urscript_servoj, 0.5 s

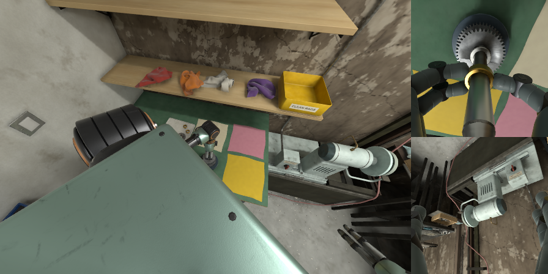R joints -27 76 141 32 -62 -32, 418 -328 1162, 57 1 -82, 0 100 1, 126, tips 0 -75 146, 12 74 147, -12 74 147. L joints -10 17 103 17 -92 -132, 360 316 930, -1 -1 -100, 72 70 -1, 24, tips 0 22 129, 12 -19 130, -12 -19 131. Torso joints 941. Base. Head 49 57. Camera 98 51 1689, 36 41 -84, 75 -66 0
servoj([-0.4698, 1.3204, 2.4592, 0.5553, -1.0827, -0.5579]) # right
rq_move(0) # right
set_thumb([0.000, -0.075, 0.146]) # right
set_index([0.012, 0.074, 0.147]) # right
set_middle([-0.012, 0.074, 0.147]) # right
servoj([-0.1822, 0.2945, 1.7925, 0.3025, -1.6047, -2.3034]) # left
rq_move(207) # left
set_thumb([0.000, 0.022, 0.129]) # left
set_index([0.012, -0.019, 0.130]) # left
set_middle([-0.012, -0.019, 0.131]) # left
set_torso([0.941])
set_base([0.000, 0.000, 0.0000])
set_head([0.8485, 1.0009])

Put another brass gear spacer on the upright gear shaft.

servoj([-0.4704, 1.3217, 2.4592, 0.5551, -1.0819, -0.5567]) # right
servoj([-0.1824, 0.2948, 1.7935, 0.3025, -1.6051, -2.3028]) # left
rq_move(200) # left
set_thumb([0.000, 0.024, 0.129]) # left
set_index([0.012, -0.021, 0.131]) # left
set_middle([-0.012, -0.021, 0.131]) # left
set_base([0.000, 0.000, -0.0003])
set_head([0.8466, 1.0006])
